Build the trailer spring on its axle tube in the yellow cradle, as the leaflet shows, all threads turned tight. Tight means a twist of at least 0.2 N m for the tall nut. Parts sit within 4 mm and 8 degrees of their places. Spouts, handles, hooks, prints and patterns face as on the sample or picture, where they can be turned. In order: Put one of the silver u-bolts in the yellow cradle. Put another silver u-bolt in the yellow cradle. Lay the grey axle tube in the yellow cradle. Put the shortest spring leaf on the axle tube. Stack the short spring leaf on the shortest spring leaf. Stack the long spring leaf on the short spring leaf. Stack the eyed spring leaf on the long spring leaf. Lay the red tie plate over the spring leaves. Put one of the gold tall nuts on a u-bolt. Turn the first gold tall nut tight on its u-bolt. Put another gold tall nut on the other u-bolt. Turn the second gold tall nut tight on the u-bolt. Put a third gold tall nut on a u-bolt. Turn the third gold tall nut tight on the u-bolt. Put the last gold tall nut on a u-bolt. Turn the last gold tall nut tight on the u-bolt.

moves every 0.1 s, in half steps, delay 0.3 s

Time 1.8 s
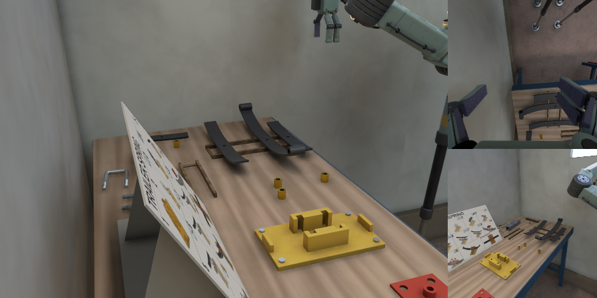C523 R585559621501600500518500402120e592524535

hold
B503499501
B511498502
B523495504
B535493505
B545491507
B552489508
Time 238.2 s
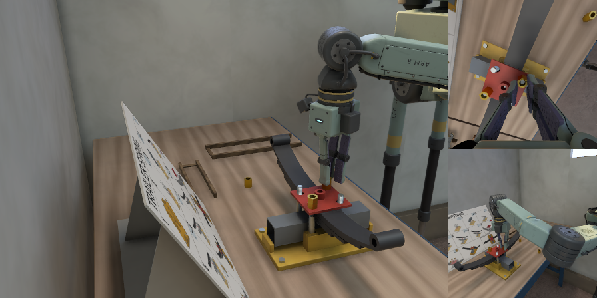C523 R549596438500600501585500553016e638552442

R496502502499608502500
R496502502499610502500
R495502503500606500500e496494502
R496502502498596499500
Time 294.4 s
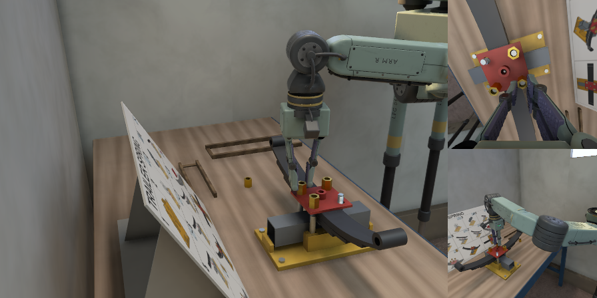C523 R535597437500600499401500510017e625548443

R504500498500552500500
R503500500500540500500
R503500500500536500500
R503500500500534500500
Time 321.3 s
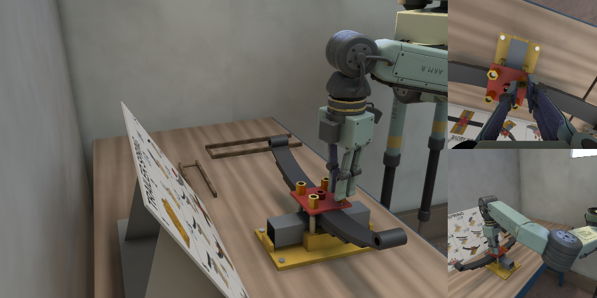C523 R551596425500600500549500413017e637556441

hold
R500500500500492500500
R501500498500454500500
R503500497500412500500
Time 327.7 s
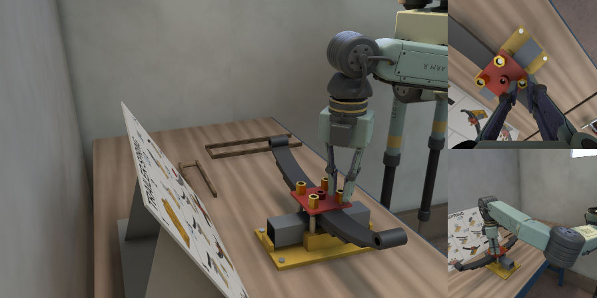C523 R551596425500600500581500442016e639553442

R500500500498522499510
hold
hold
hold
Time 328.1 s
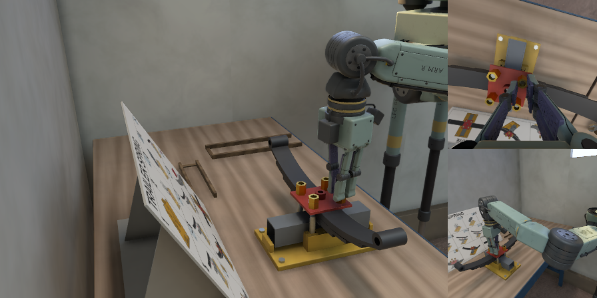C523 R551596425500600501546501411017e638555441

R500500500499492502500
R501500498499454502500
R503500497500412500500
R504500498502392501500
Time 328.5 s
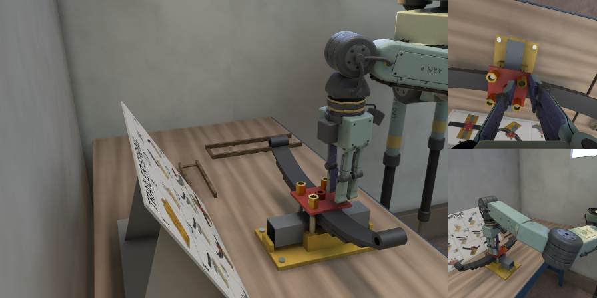C523 R551597425500600500545500411027e637555441

R504500498502388501500
R504498498502390501500
R506500499500388500500
R506500499500388500500
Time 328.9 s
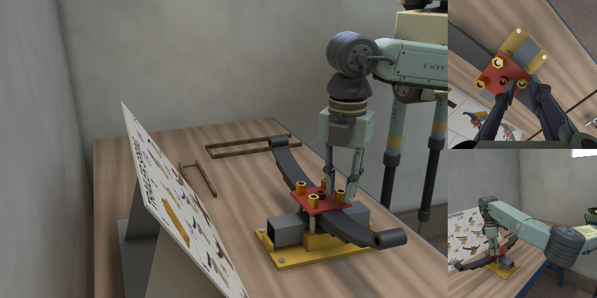C523 R551597425500600500590500456027e639552442

R506500502500388500500
R506500502502388501500
R505500504500390503500
R503500505499386502500e505484507
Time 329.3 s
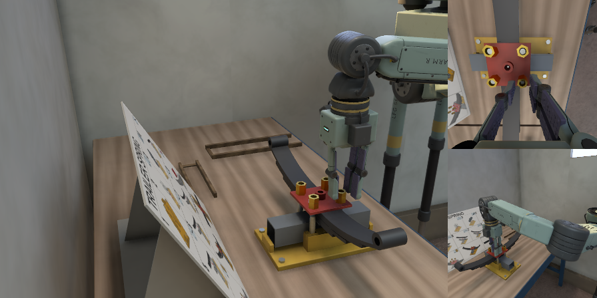C523 R552596425501600500593500537027e640548443

R502500504500386500500e503496503
R500500503502388501500
R501500506502388501500e501502498
R499500507500388500500
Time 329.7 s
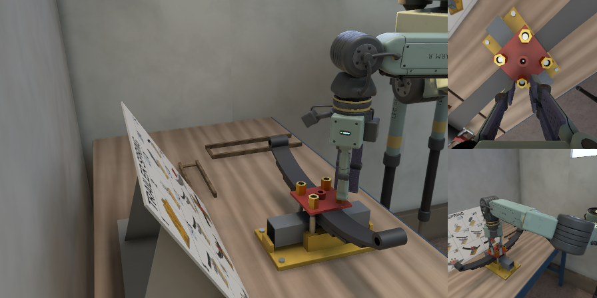C523 R553596426500600499535501594027e641543445

R498502506500390500500e497506497
R496500505499390502500e500508497
R495500503500390503500
R496498502502388501500e496502499
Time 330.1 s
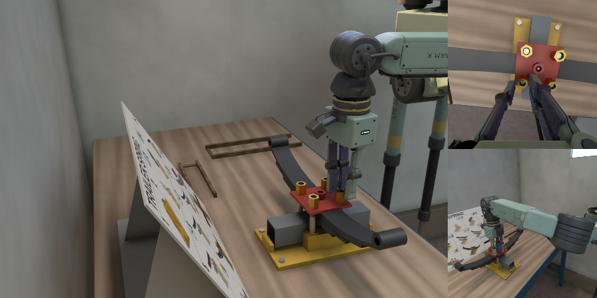C523 R553597427500600500453501588027e641542446

R496498502502386501500e494504498
R494502501500388500500e494496501
R494500501500388500500e494502498
R494500498500388500500
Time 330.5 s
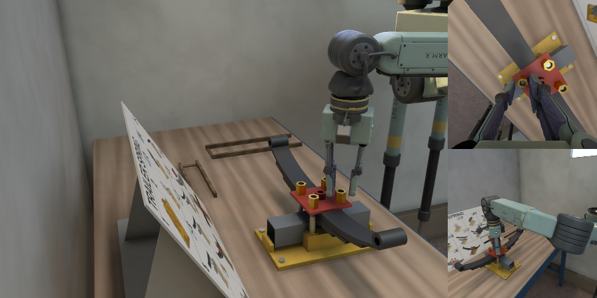C523 R552596427500600500403500525027e641543445

R495500496502392501500e497500500
R497500497499414502500e498512496
R498500499500436500483
R498500499500466500500
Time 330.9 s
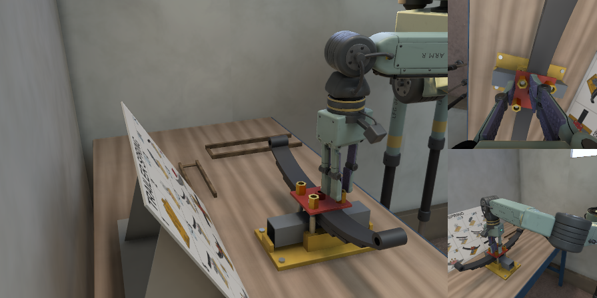C523 R551597427500600500417500445027e640542445

R500500500500488500500
R501500498
hold
R500500500500500500500
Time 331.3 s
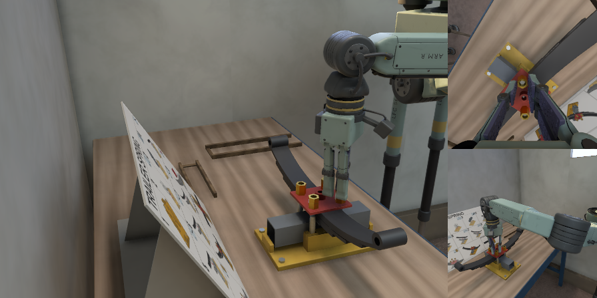C523 R551596427500600500444500417018e639543445

hold
hold
hold
hold
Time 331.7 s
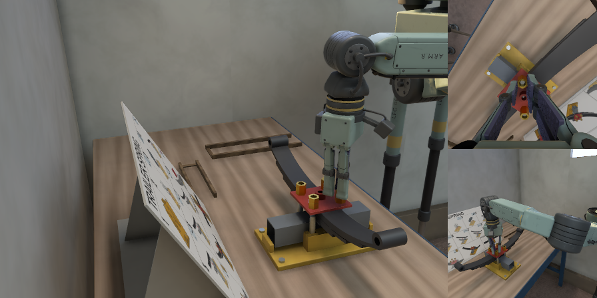C523 R551596427500600500445500417017e639543445

R502500501500546500500
R505500504500594500500
R506500502500610500500
R506500502498612499500
R507500501498614499500
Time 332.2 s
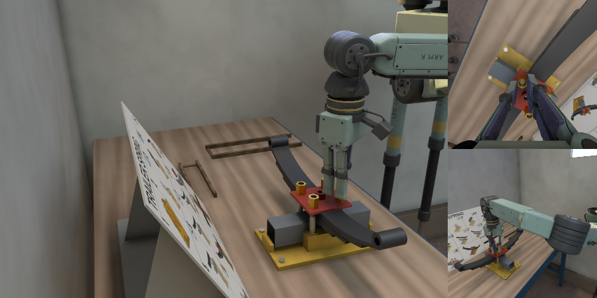C523 R551597427500600500427500432017e639544445

R506500499498612499500e502530491
R506500499500612497500
R505500497500610497500
R505500497498612499500e502496501
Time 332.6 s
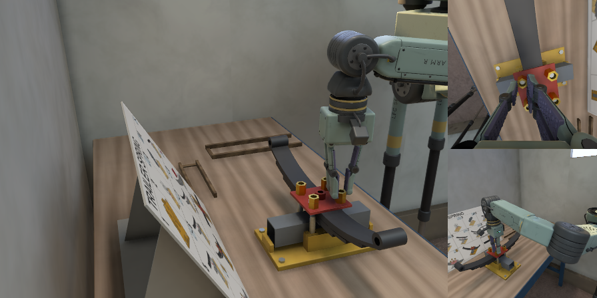C523 R552597427499600500400499509017e640549443

R504500495498614499500
R504500495498612499500
R502500494498608499500e498504499
R501500496498594499500e501478506
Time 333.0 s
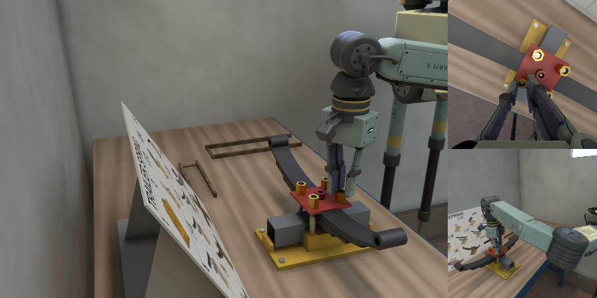C523 R553597427499600500441499580017e641553442

R501500496497578497500
R500500497498550499500
R501500498498522499510
hold
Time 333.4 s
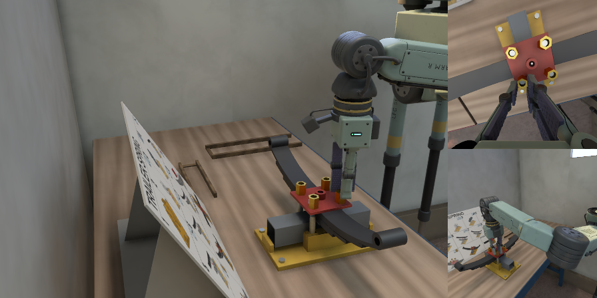C523 R553597426500600501511499599017e641553442

hold
hold
R499500502499492502500
R497500503500454503500
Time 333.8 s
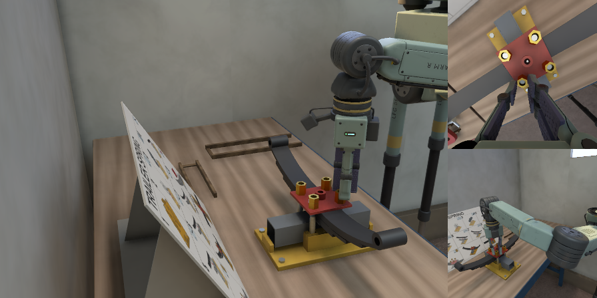C523 R553597425501600500527500596024e641552442

R499500504502412501500
R501500506500392500500
R499500504500388500500
R498498506502388501500
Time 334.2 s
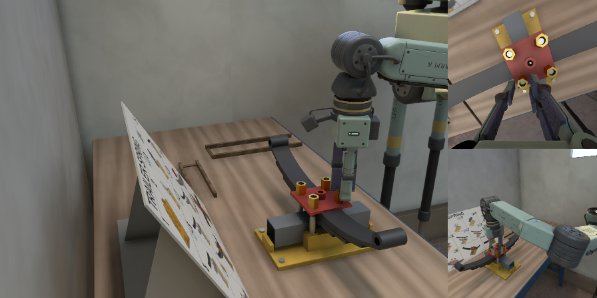C523 R553597426500600500504500600027e641552442

R496500505502386501500
R496500502500390500500
R496500502500388500500e499488504
R496500502500388503500e497504497
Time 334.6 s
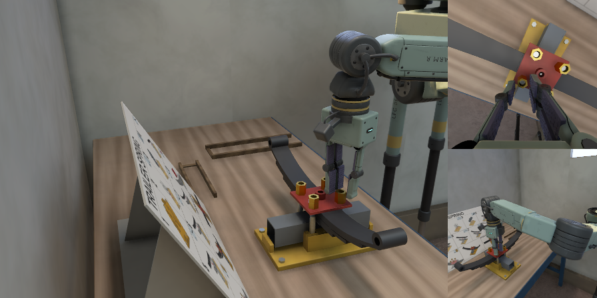C523 R553597427500600500429500570027e641546444

R494500501500386503500
R493500499500390500500e496502499
R494500498500390500500e494504498
R495502496502388501500
